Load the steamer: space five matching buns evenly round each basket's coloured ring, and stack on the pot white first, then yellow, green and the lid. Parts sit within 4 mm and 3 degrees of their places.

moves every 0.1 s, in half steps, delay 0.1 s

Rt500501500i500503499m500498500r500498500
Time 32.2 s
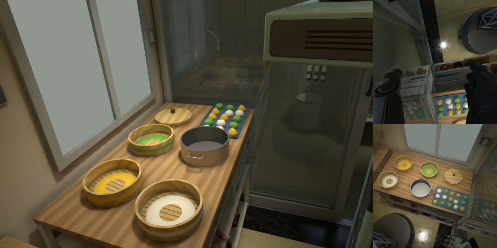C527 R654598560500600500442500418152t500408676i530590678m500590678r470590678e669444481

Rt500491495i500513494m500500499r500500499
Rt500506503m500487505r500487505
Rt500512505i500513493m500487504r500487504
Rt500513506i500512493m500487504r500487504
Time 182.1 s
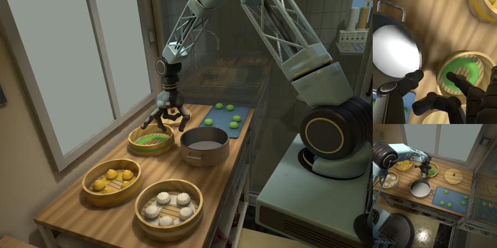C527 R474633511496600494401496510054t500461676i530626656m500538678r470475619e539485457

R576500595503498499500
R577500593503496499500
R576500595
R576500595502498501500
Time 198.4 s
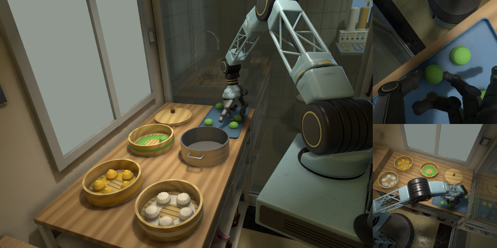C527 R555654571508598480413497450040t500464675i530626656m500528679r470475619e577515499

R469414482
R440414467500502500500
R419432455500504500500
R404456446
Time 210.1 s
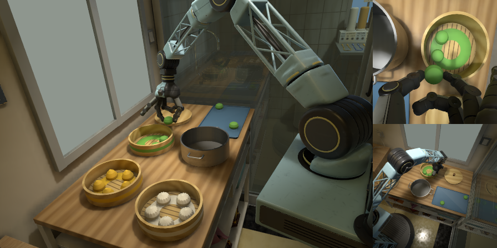C527 R463633534489598482408497539040t500465676i530626656m500528679r470475619e535502475

R406498441502538501500
R407500439500536500500
R405506438499536502500
R420516449499534502500
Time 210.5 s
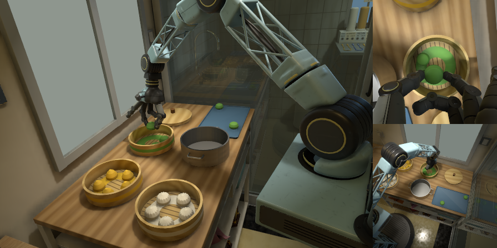C527 R444633522485598485421497562040t500465676i530626656m500528679r470475619e525501466

R440524462502528501500
R466526478502518501500
R485522489
R498514499
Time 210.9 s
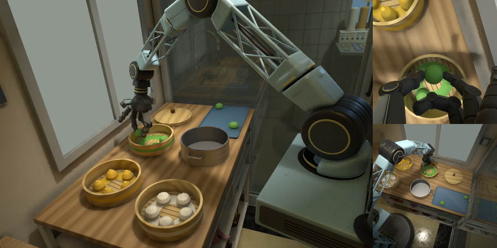C527 R433638515482598489433496574040t500465676i530626656m500528679r470475619e517503461

hold
hold
hold
hold
R500518500t500501501m500495499
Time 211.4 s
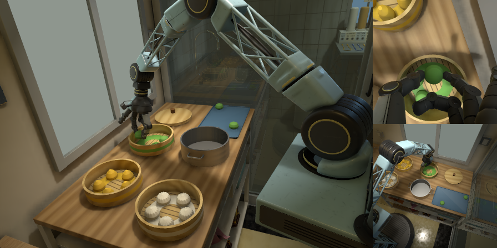C527 R433639515482598489433496574040t500465676i530626656m500528679r470475619e516504461

R501538498m500493499
R501558498t500502500m500493498
R502560501t500505499m500493498
R502552501t500507498
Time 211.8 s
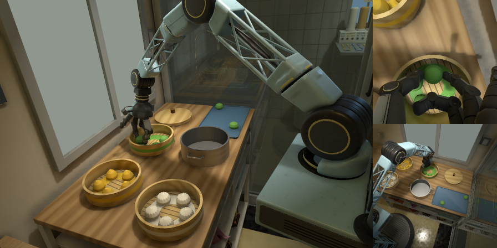C527 R433647515482598489433496574041t500463677i530626656m500527679r470475619e514507463

R500534500t500508497m500493498
R501518498
R500510500
hold
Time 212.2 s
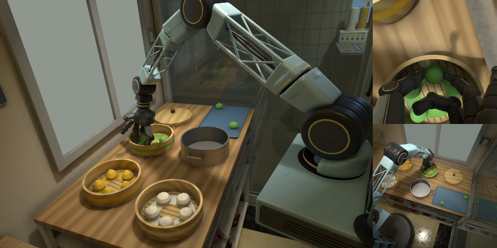C527 R433654515482598489433496574040t500465676i530626656m500528679r470475619e513511465

hold
hold
Rt500500501m500505500
Rt500500501
Rt500501500
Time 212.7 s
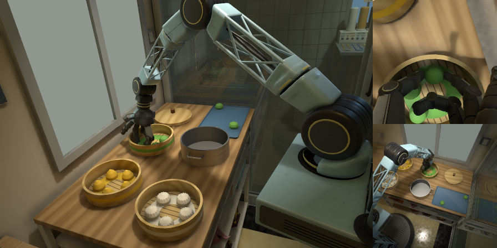C527 R433654515482598489433496574043t500465676i530626656m500531679r470475619e512511466

Rt500500499m500505500
Rt500499500
Rt500497500m500504499
Rm500503499
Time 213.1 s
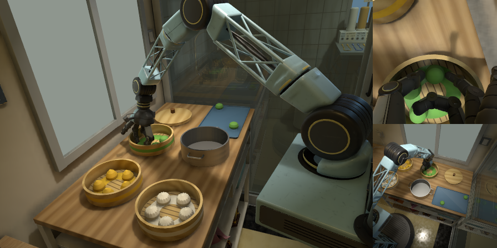C527 R433654515482598489433496574049t500464676i530626656m500536679r470475619e512511466

Rt500497500
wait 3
R500478500
R502450501500502500500
R512418503500506500500
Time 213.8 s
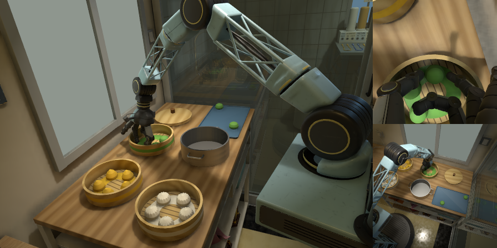C527 R433653515482598489433496574053t500462676i530626656m500538678r470475619e513511465

R529408509500512500500
R559422520500522500500
R588446528498530499500
R608472533498536499500
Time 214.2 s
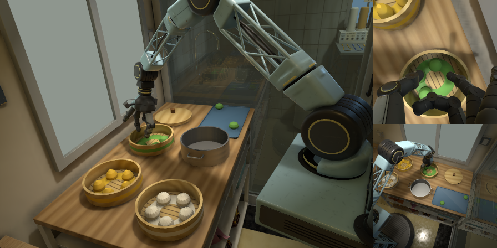C527 R439637517481598491440496580053t500462676i530626656m500538678r470475619e520500460

R612486534498536499500
R614496535500536500500
R611498536500536500500
R613500535500536500500
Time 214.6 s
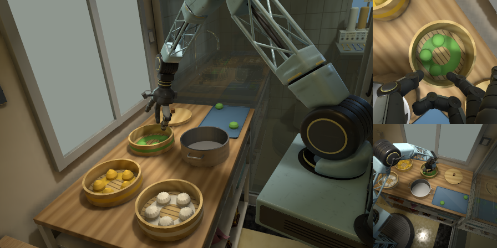C527 R461633524479598495461496592053t500462676i530626656m500538678r470475619e531490459

R612500534498536499500
R612502534499536497500
R613500535499536497500
R612500533501534498500
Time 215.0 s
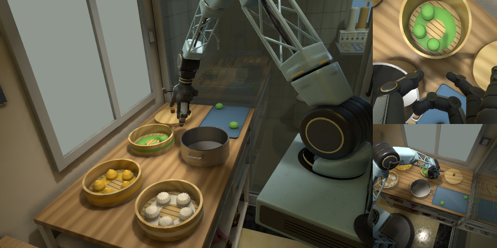C527 R483633531478598500486497599053t500462676i530626656m500538678r470475619e540485459

R614498535500534500500
R612500534500536500500
R611500536500536500500
R612500534501536498500
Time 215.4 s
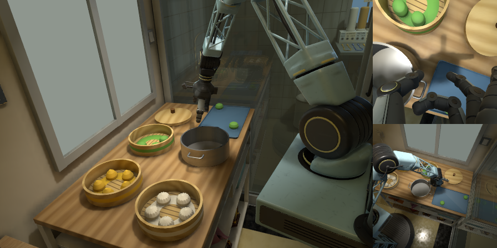C527 R506633538479598506511497599053t500462676i530626656m500538678r470475619e549482459

R614504535499536497500
R612508534498536499500
R610514534500536500500
R604524531501534498500
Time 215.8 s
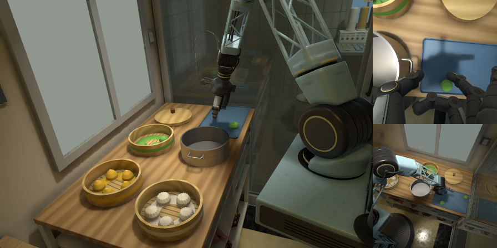C527 R529633546481598510536497593053t500462676i530626656m500538678r470475619e556481461

R590532529501532498500
R561538521501524498500
R535536511500518500500
R513524501
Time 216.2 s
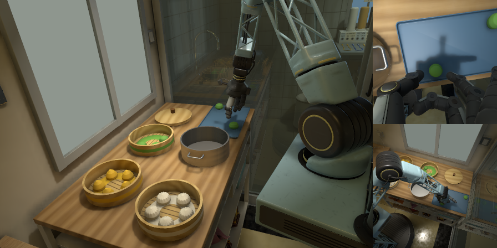C527 R547639552484598514556497583053t500462676i530626656m500538678r470475619e560484467

R502510501
hold
hold
hold
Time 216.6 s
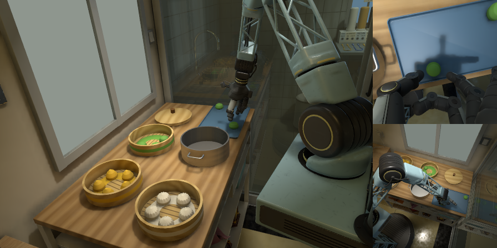C527 R549643552484598515559497581053t500462676i530626656m500538678r470475619e560485469

R500514500
R498532499
R498548499
R497550501
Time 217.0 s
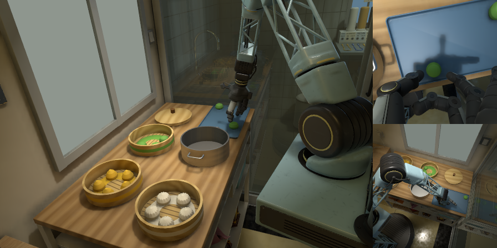C527 R549646552485598514559497581053t500462676i530626656m500538678r470475619e560487471

R500542500
R500532500
R500518500
R500510500
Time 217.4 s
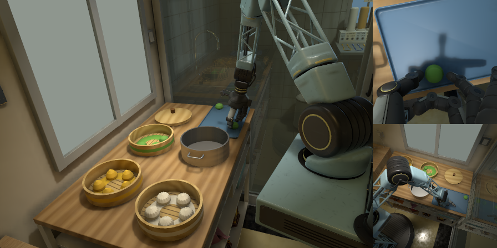C527 R548654552485598514559497581053t500462676i530626656m500538678r470475619e561491477

R500504500
hold
hold
Rt500504500m500494500
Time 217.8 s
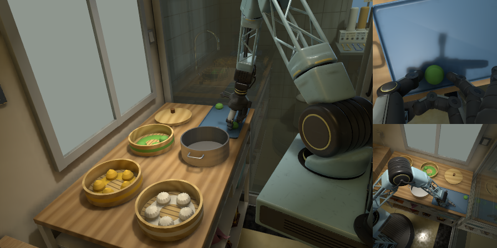C527 R548656552485598515559497581053t500462676i530626656m500538678r470475619e561492478

hold
Rt500503500
Rm500494500
Rm500494500
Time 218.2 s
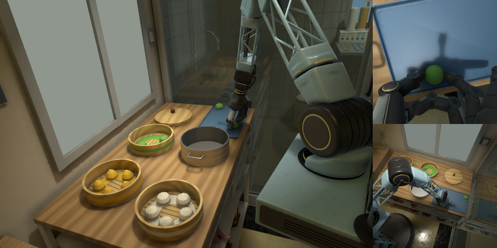C527 R548656552485598515559497581045t500465676i530626656m500533678r470475619e561492478

Rm500494500
Rm500494500
Rt500502500m500493499
Rm500492499
Rt500504501m500491498
Rt500505500
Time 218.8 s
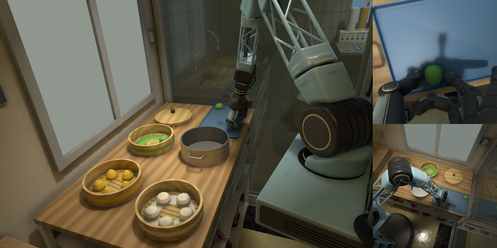C527 R548656552485598515559497581041t500464676i530626656m500528679r470475619e561492477

Rt500507500
hold
R500490500e489496491
R500470500e486484476
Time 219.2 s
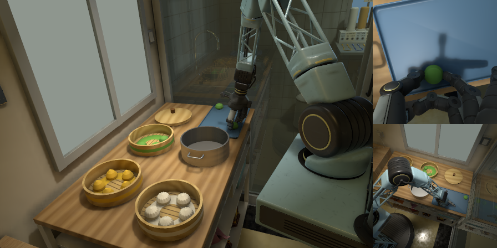C527 R548655552484598514559497581040t500465677i530626656m500528679r470475619e561492477

R487442499501506498500e476470456
R469418495501518498500e459460436
R442416492500528500500e449460427
R418432488500532500500e454470436
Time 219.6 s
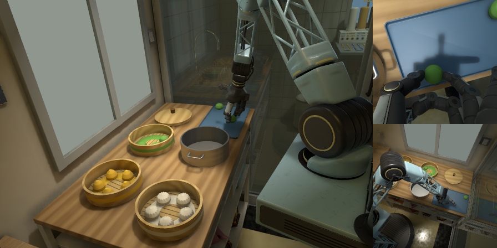C527 R544643551486598516565497576040t500465677i530626656m500528679r470475619e556487469

R403452487500534500500e458482451
R394468488500534500500e456492461
R388480485500534500500e452500470
R386488485500534500500e450506475
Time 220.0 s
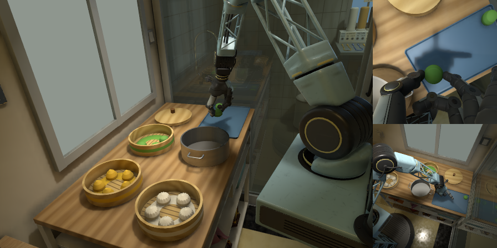C527 R525634549490598519581497559040t500465677i530626656m500528679r470475619e547482459

R386494485500534500500e447512481
R386498485500534500500e435520478
R388500485500534500500
R386500485500534500500
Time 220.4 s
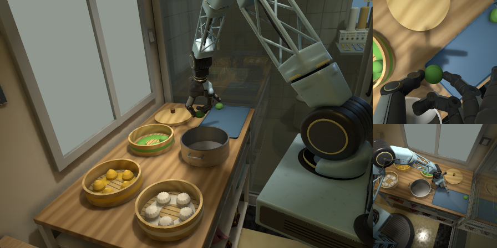C527 R502633546495598520593497538040t500465677i530626656m500528679r470475619e536485454

R386500485502534501500
R385500484502534501500
R385500484502534501500
R386500485500534500500
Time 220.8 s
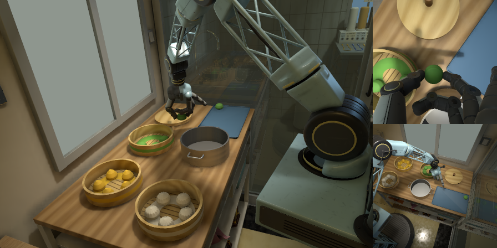C527 R479633542500598521599497514040t500465677i530626656m500528679r470475619e518492446

R386502486500534500500
R386506486499534502500
R395512486501530503500
R422524489502526501500
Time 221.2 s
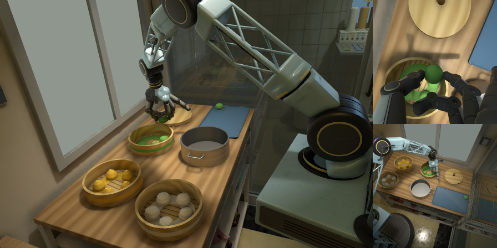C527 R456633539505598520599497490040t500465677i530626656m500528679r470475619e501503440

R452528494500518500500
R481524498
R496514500
hold
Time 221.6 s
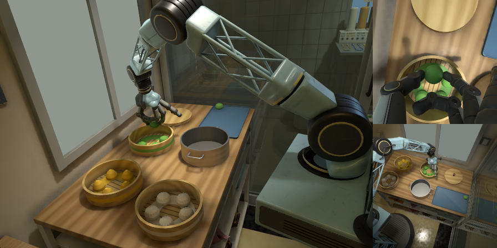C527 R448638538508598519598496479040t500465677i530626656m500528679r470475619e493513438

hold
hold
R498518499t500501499m500496499
R496540500t500499498m500494499
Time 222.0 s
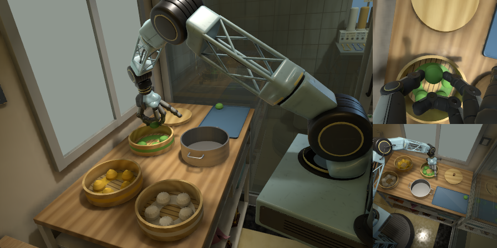C527 R448639538507598519598497480040t500465677i530626656m500528679r470475619e493513439

R496558500t500498498m500493498
R500560500t500499498
R502550501t500502498m500494498
R502536501t500507498m500494498
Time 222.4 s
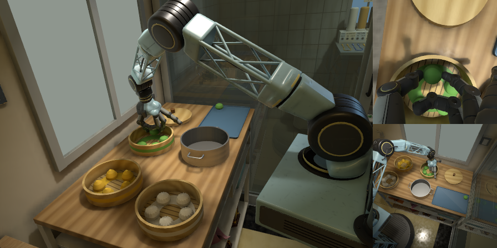C527 R447650538507598519598497480041t500461676i530626656m500525679r470475619e490518441

R500520500
R501510498
Rt500504501m500499500
Rt500504502m500497499
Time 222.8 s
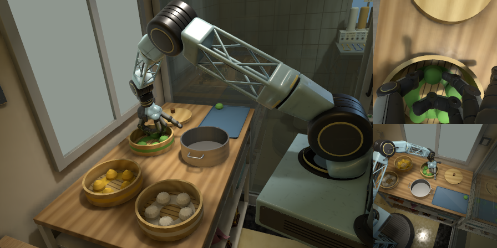C527 R447654538507598519598497480040t500462675i530626656m500526679r470475619e489521442

Rm500495499
R500500500500502500500t500505501m500494498
Rt500507500m500493498
Rt500508498
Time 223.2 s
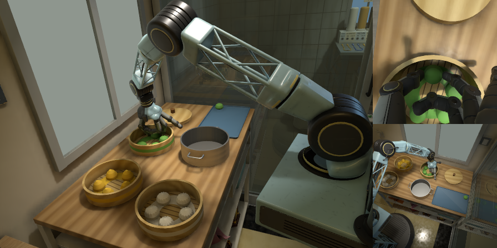C527 R447654538507598519598497479040t500463677i530626656m500527679r470475619e489521442

R500500500
hold
R500498500
hold
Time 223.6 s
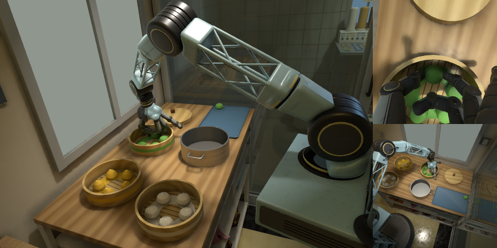C527 R447654538508598519598497479040t500465677i530626656m500528679r470475619e489521442

hold
hold
Rt500492500m500505500
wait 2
Rm500504500
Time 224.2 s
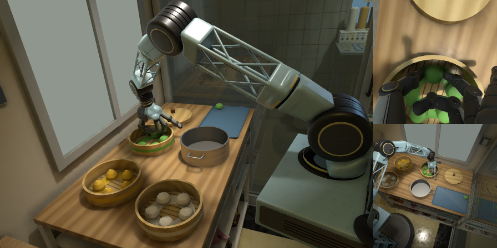C527 R447654538508598519598497479047t500461677i530626656m500531679r470475619e489521442

Rt500500499m500504500
Rt500502500
Rm500503500
Rt500502500m500503499
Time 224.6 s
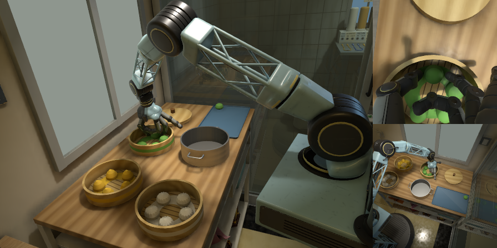C527 R447654538508598519598497479053t500459676i530626656m500536679r470475619e489521442

hold
hold
R500478500
R502452501
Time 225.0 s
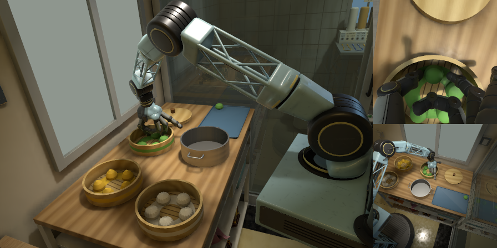C527 R447653538508598519598497479055t500460676i530626656m500538678r470475619e489521441

R508420508502500501500e526454492
R520408518503500499500
R546420540505500498500
R570448560505500498500
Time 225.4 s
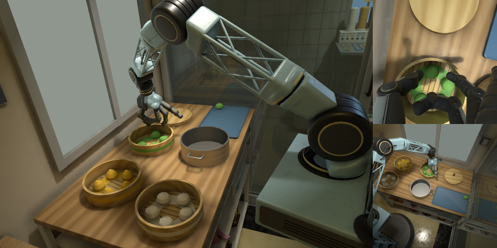C527 R450638541507597521598497479055t500460676i530626656m500539678r470475619e493513440

R584474572505500498500
R587488576507500499500
R586496578507500499500
R587498576508500497500
